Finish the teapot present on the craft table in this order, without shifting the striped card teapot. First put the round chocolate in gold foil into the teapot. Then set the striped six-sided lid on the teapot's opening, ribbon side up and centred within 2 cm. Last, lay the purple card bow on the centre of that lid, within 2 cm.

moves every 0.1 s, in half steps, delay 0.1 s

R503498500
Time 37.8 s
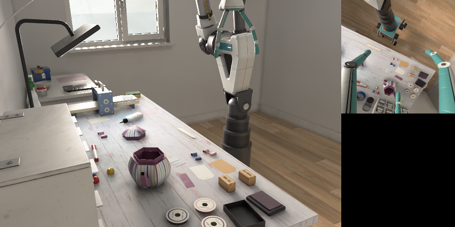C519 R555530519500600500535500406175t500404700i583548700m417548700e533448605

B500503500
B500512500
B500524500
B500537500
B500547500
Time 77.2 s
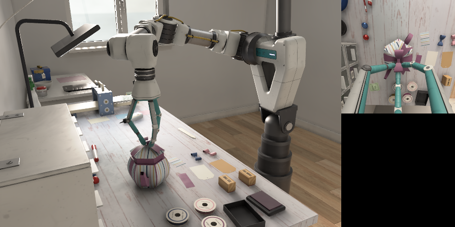C519 R481592456500600500600500493018t500485699i514508699m487507699e494510544

hold
Ri496497499m503499499
hold
hold
Rt500502499i498498499m501499499
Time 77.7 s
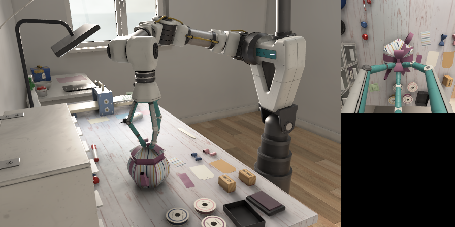C519 R481593456500600500600500493019t500485699i515509699m487508699e494511544

Rt500499500i500499500m500499500
Ri501500500m499500500
Rt500498500m499501500
Rt500498500i502501500m498501500
Rt500497500i502501500m497502500
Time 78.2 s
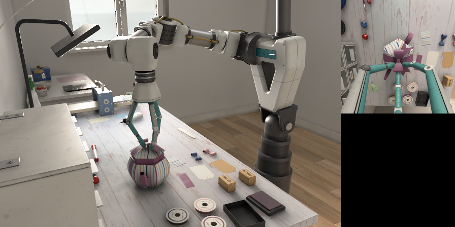C519 R481593456500600500600500493022t500483699i516510700m485508699e494511544

Rt500492500i507504500m492504500
Rt500492500m493504500
Rt500494500
hold
R504484499m499501500
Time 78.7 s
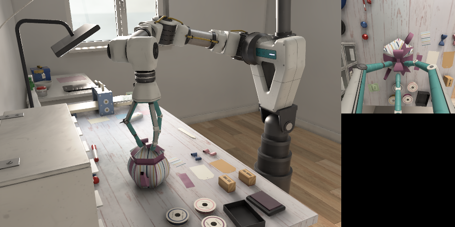C519 R481593456500600500600500493040t500473699i523514700m477513699e494511544

R504460499
R507432510
R513412528
R521414556
R531430584e494450586
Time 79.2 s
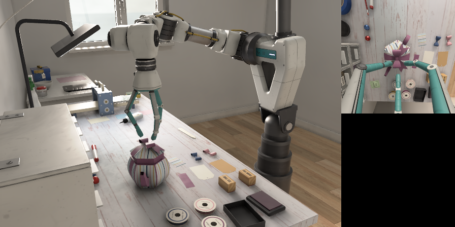C519 R483581460500600500600500493041t500473699i523514700m477513699e495504549

R540454605
R544468614
R541476606
R536482590
R526488563
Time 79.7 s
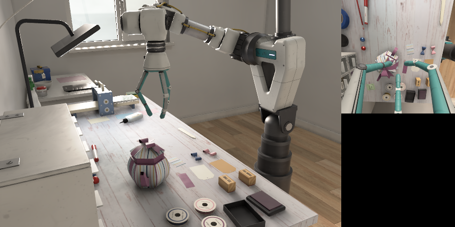C519 R489574480500600499600500493041t500473699i523514700m477513699e493498567

R518492534
R509496513
hold
hold
hold
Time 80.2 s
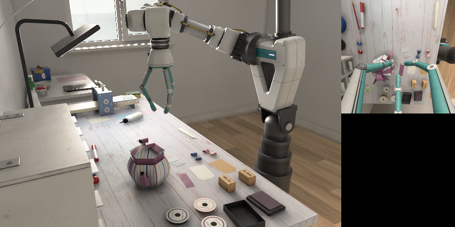C519 R492573486500600500600500493041t500473699i523514700m477513699e493497575

hold
hold
hold
hold
hold
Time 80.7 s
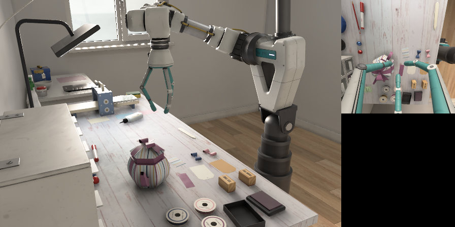C519 R492573486500600500600500493041t500473699i523514700m477513699e493497575

done
